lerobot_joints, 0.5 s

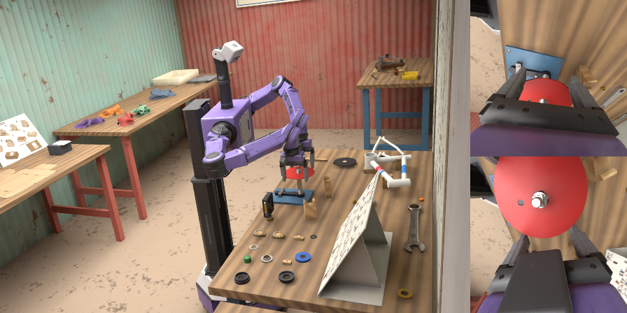R joints 71 81 117 123 -46 -115 -5, 412 -313 132, 2 10 -100, 100 -9 1, 85. L joints 123 -16 62 72 -21 -77 -3, 424 -178 132, -1 -10 -100, 100 -9 0, 85. Torso joints 685. Base. Camera 710 -2055 933, -28 89 -35, 96 25 -13
{"right_j1.pos": 71.2, "right_j2.pos": 81.4, "right_j3.pos": 116.7, "right_j4.pos": 123.2, "right_j5.pos": -46.2, "right_j6.pos": -115.1, "right_j7.pos": -5.0, "right_grip.pos": 90, "left_j1.pos": 122.5, "left_j2.pos": -16.1, "left_j3.pos": 62.0, "left_j4.pos": 71.9, "left_j5.pos": -21.5, "left_j6.pos": -76.7, "left_j7.pos": -2.7, "left_grip.pos": 90, "t1.pos": 684.5, "forward.pos": 0.0, "left.pos": 0.0, "turn_left.pos": 0.0}

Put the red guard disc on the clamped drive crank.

{"right_j1.pos": 64.3, "right_j2.pos": 82.0, "right_j3.pos": 111.6, "right_j4.pos": 123.6, "right_j5.pos": -59.8, "right_j6.pos": -101.4, "right_j7.pos": -12.6, "right_grip.pos": 89, "left_j1.pos": 116.0, "left_j2.pos": -18.5, "left_j3.pos": 57.6, "left_j4.pos": 72.4, "left_j5.pos": -28.4, "left_j6.pos": -68.1, "left_j7.pos": -4.2, "left_grip.pos": 89, "t1.pos": 684.7, "forward.pos": 0.0, "left.pos": 0.0, "turn_left.pos": 0.0}
